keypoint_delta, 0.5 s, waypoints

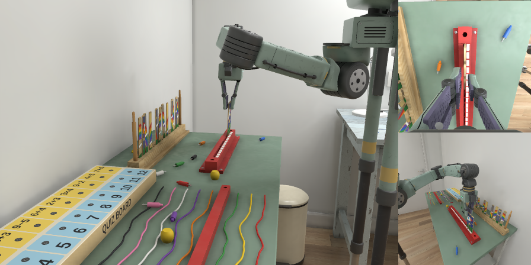R 110 232 1402, -4 100 1, 98 4 -21, 12. Base. Camera 1145, 0 23 97, 100 0 0

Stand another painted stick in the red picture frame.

R500487500487499503513500497
